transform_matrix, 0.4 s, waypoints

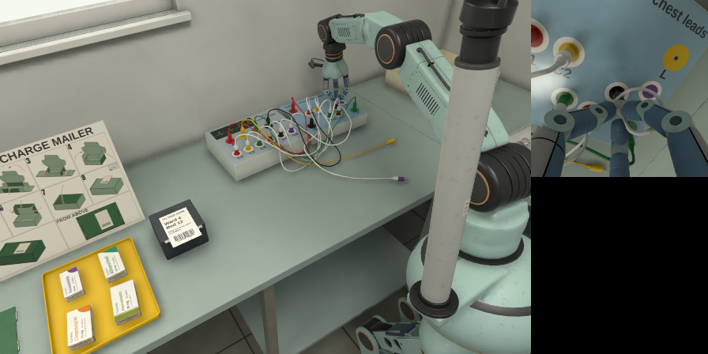R 644 -146 105, -2 -15 -99, -7 -99 15, 9, tips 0 -12 147, 11 6 147, -11 7 147. Base. Camera -297 667 785, 67 -35 -65, -51 -86 -6
matrix: 0.997 -0.073 -0.016 0.644 -0.075 -0.987 -0.145 -0.146 -0.005 0.146 -0.989 0.105; gripper: 0.009; thumb: 0.000 -0.012 0.147; index: 0.011 0.006 0.147; middle: -0.011 0.007 0.147
base: 0.000 0.000 0.000

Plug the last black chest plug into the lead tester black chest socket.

matrix: 0.997 -0.073 -0.016 0.644 -0.075 -0.987 -0.145 -0.146 -0.005 0.146 -0.989 0.099; gripper: 0.000; thumb: 0.000 -0.004 0.147; index: 0.008 0.005 0.147; middle: -0.008 0.005 0.147
